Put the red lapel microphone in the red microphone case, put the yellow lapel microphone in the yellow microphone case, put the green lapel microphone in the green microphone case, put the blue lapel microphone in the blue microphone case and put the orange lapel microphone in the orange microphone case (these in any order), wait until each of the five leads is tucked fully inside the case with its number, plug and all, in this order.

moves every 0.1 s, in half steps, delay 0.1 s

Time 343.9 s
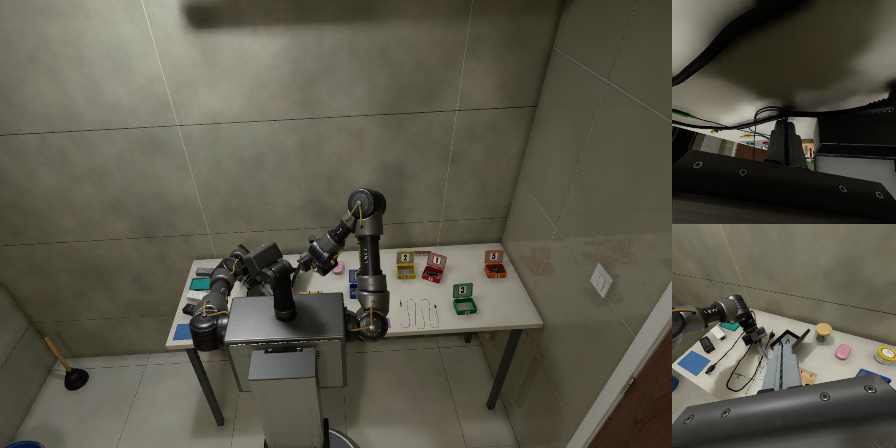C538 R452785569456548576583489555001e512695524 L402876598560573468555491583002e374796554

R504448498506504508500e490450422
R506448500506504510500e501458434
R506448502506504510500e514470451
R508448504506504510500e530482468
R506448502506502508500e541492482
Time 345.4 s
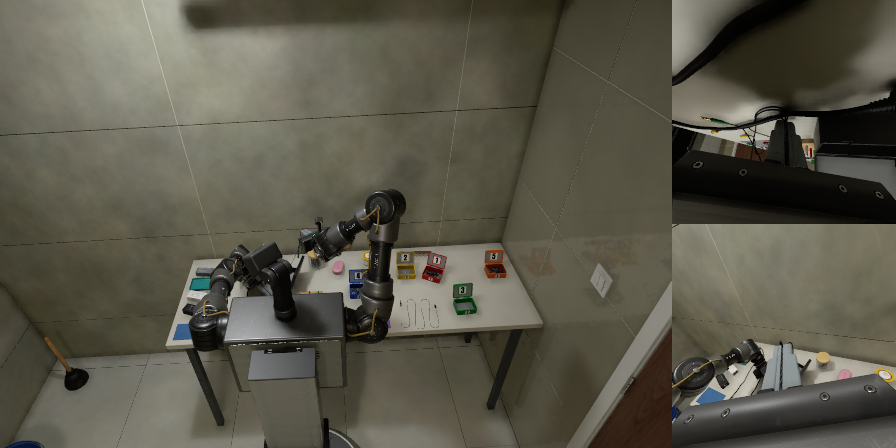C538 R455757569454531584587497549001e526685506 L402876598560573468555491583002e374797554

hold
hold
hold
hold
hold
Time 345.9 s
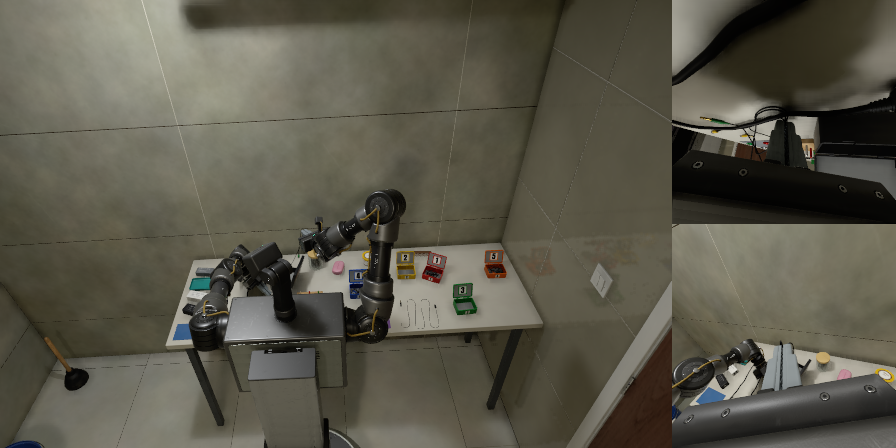C538 R455757569455531584587497549001e526685506 L402876598560573468555491583002e374797554

hold
R500484500502502502500e512506505
R498468502504502506500e522508507
R498462504506502508500e522506501
R498460504508500508500e520504501
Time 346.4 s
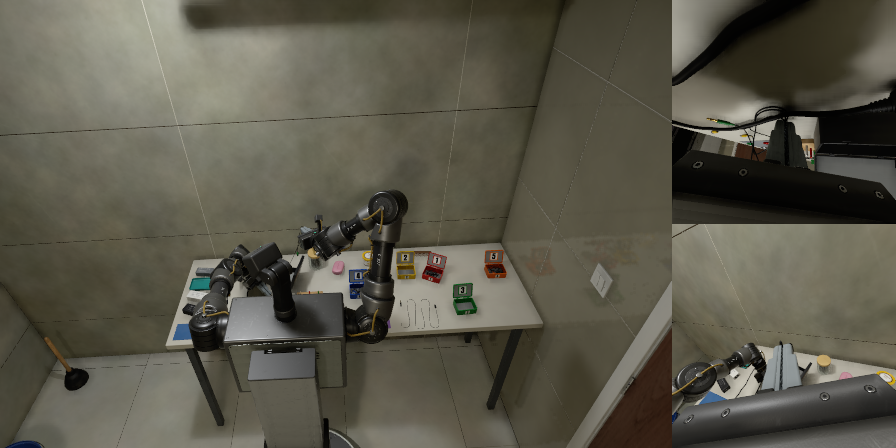C538 R455752569454527585588498548001e529686507 L402876598560573468555491583002e374796554

R498460502508500508500e520506505
R498458502508502508500e518504501
R498460502508502508500e512498493
R498460502508502508500e511494489
R498460502506500508500e511496485
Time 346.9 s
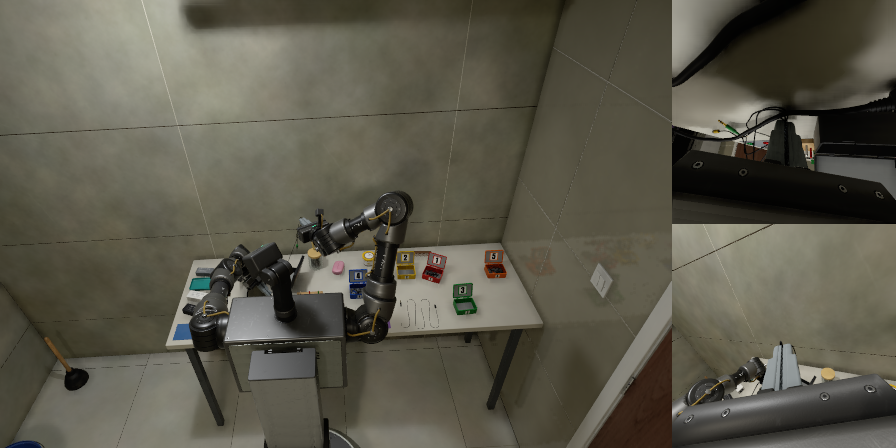C538 R454742570454518587588501547001e533687506 L402876598560573468555491583002e374796554

R498464502506500506500e511496487
R500476502e506498494
Re502500498
hold
hold
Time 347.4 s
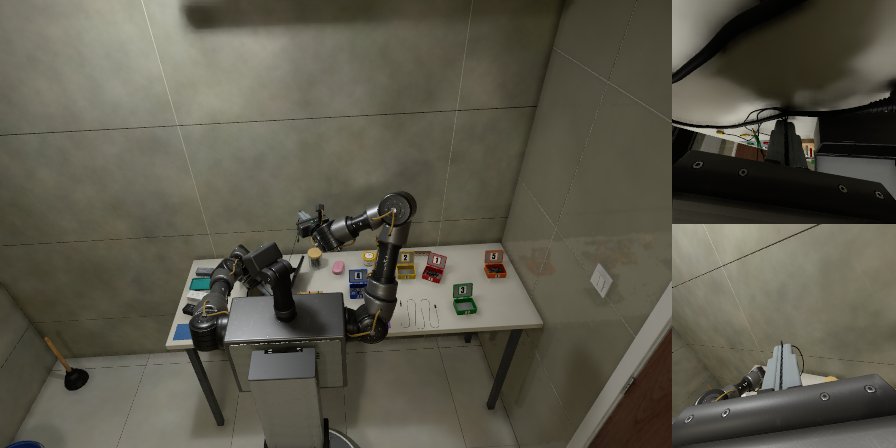C538 R454737570453514587588502547001e535686505 L402876598560573468555491583002e374797554

hold
hold
hold
hold
hold
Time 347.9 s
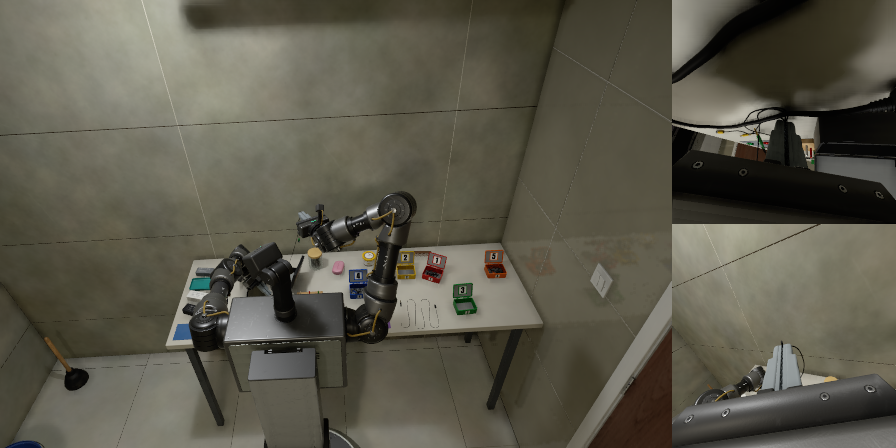C538 R454737570453514587588502547001e535686505 L402876598560573468555491583002e374797554

hold
hold
hold
hold
hold
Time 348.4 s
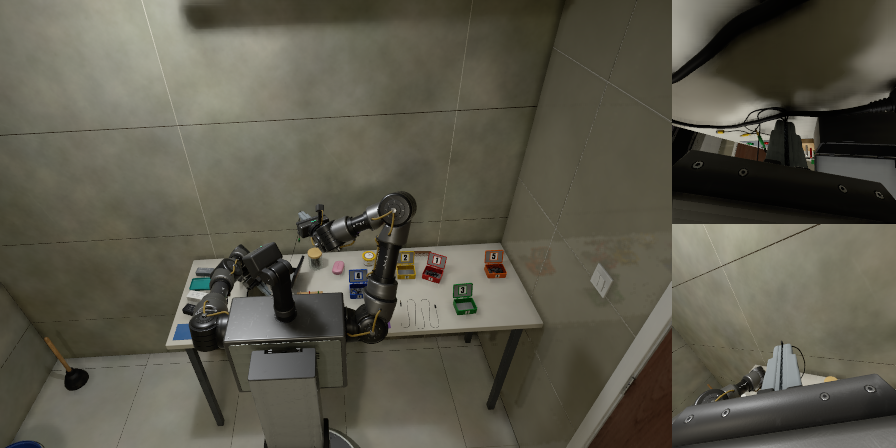C538 R454737570453514587588502547001e535686505 L402876598560573468555491583002e374797554

R496484500502500502500e508506508
R492466502502500504500e517512513
R492458504504500504500e518510509
R492456504504500504500e514504501
R490456502504500504500e514506505
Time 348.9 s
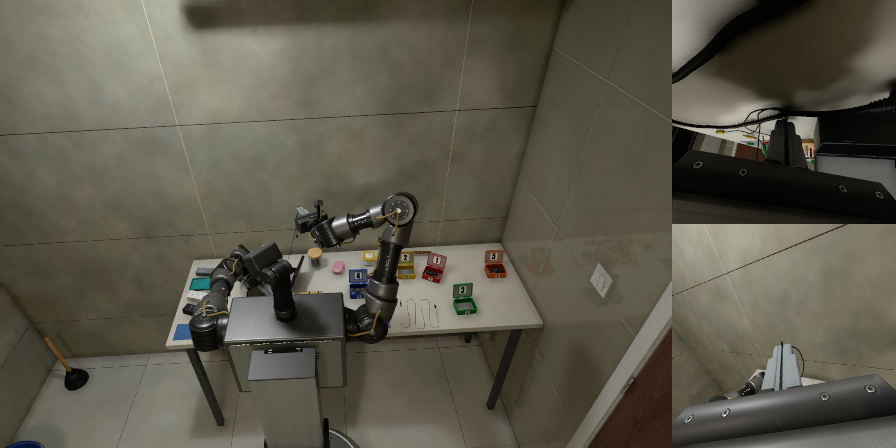C538 R452729571453511588588502547001e538688506 L402876598560573468555491583002e374796554

R490454502504500504500e515512513
R492456502504500504500e512510509
R492456504504498504500e508502502
R492456504504498504500e506498496
R490456502504500504500e504498494
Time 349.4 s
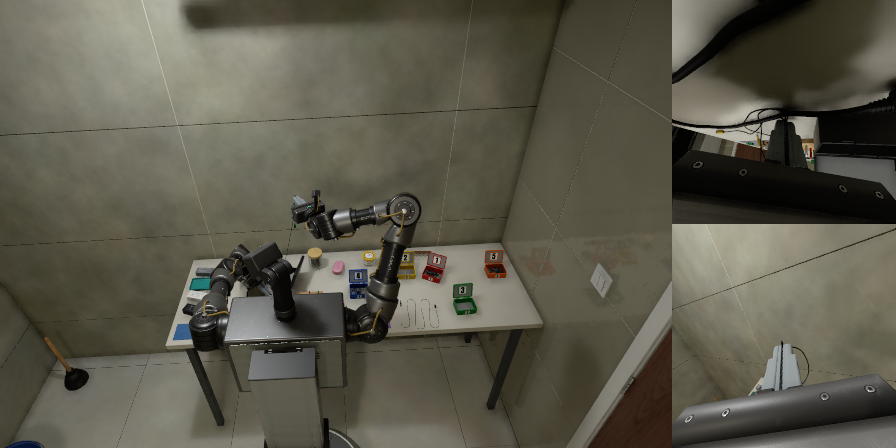C538 R450718572452507588588504548001e540689507 L402876598560573468555491583002e374796554

R490456500504500504500e502500494
R490454502506500504500e502498494
R492454504504500504500
R492456504504498504500
R492458502504498504500
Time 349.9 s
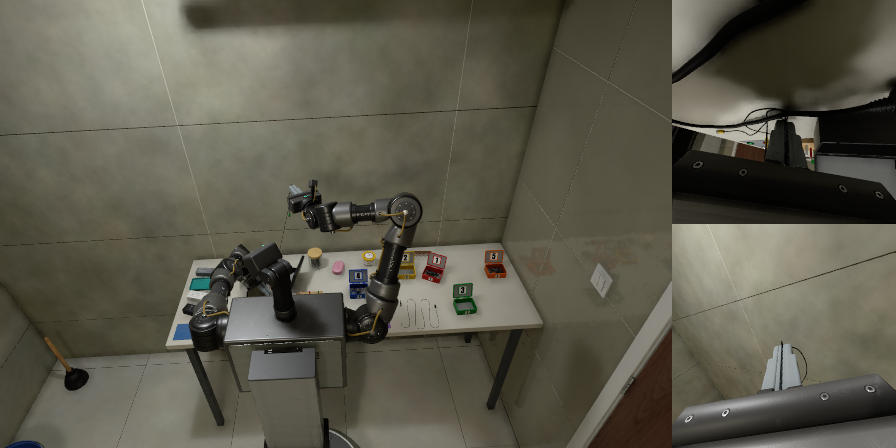C538 R447706573452502588588505548001e541689506 L402876598560573468555491583002e374796554

R494462502504500504500
R496476500
hold
hold
R500500500
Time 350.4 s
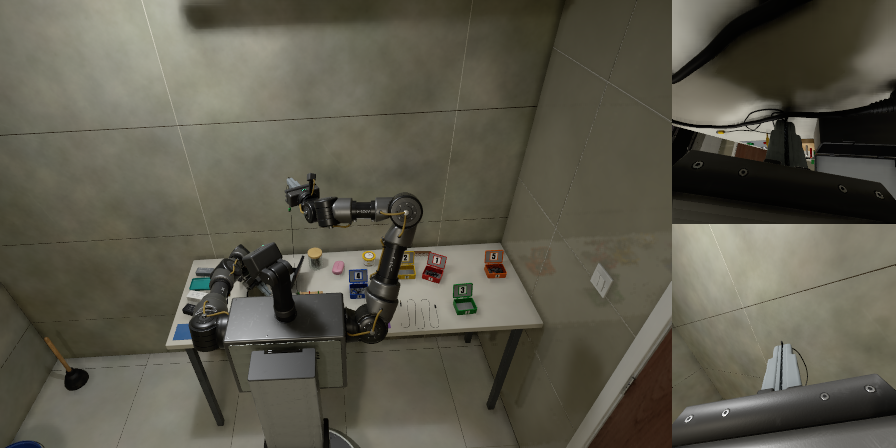C538 R446701573452500588587505548001e540689506 L401876598560573468555491583002e374797554

hold
hold
hold
hold
hold
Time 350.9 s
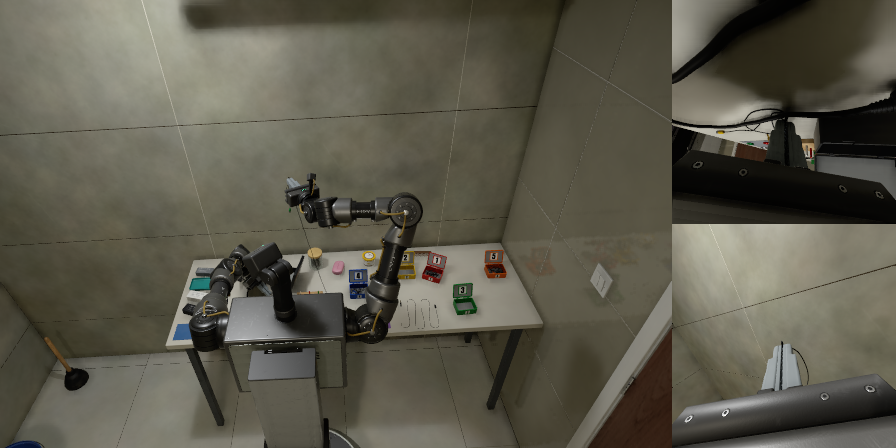C538 R446701573452500588587505548001e540689506 L402876598560573468555491583002e374797554

hold
hold
hold
hold
hold
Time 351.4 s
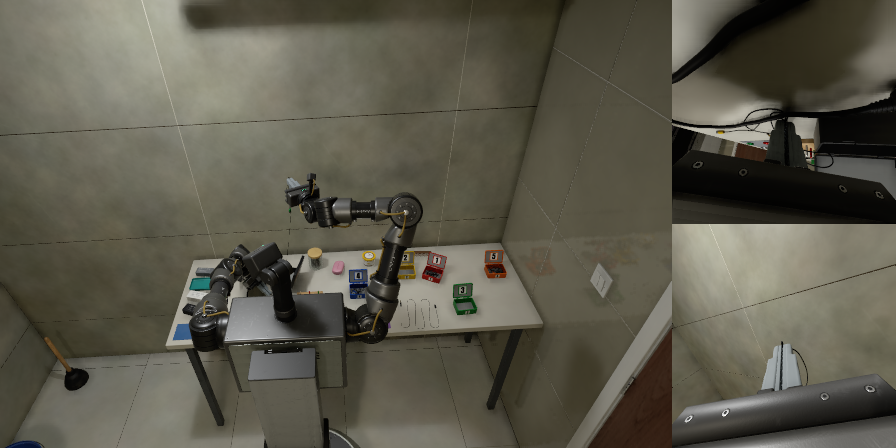C538 R446701573452500588587505548001e540689506 L402876598560573468555491583002e374797554

hold
hold
hold
hold
hold
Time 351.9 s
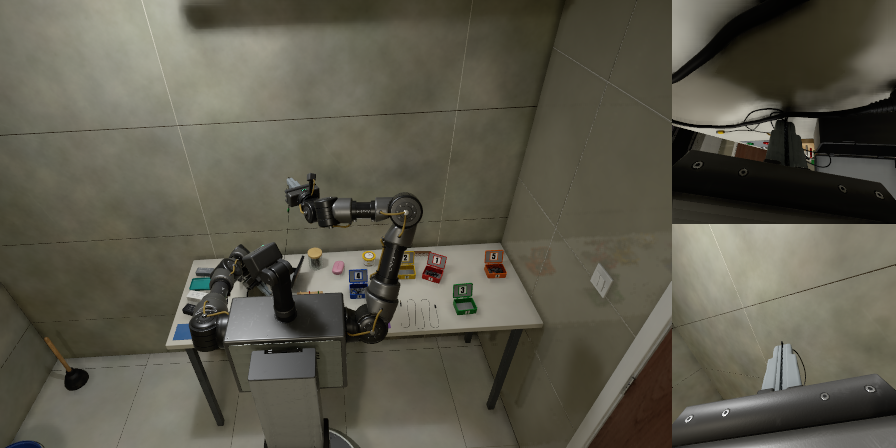C538 R446701573452500588587505548001e540689506 L402876598560573468555491583002e374797554

hold
hold
hold
hold
hold
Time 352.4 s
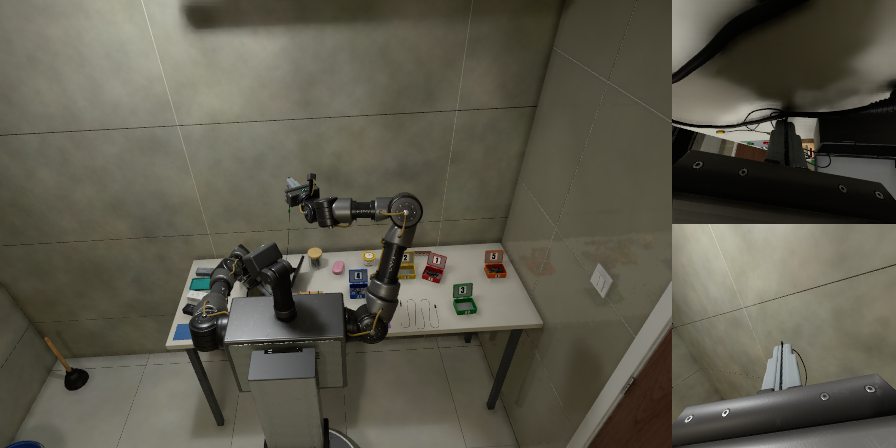C538 R446701573452500588587505548001e540689506 L402876598560573468555491583002e374797554

hold
hold
hold
hold
hold
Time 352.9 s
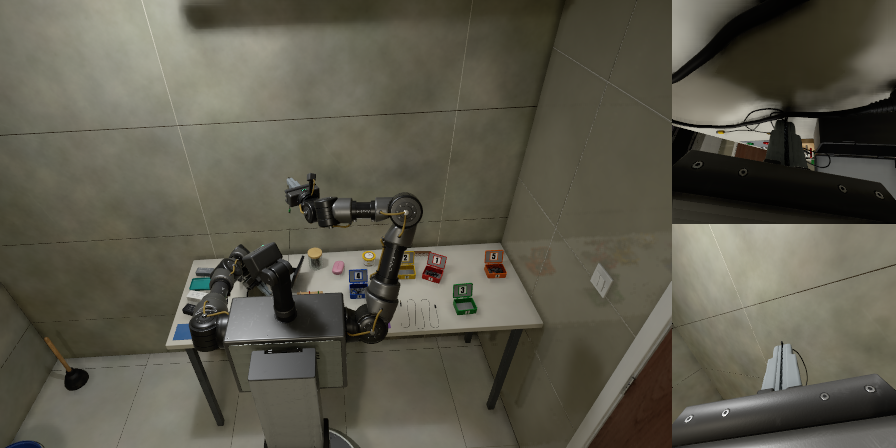C538 R446701573452500588587505548001e540689506 L402876598560573468555491583002e374797554

hold
hold
hold
hold
hold
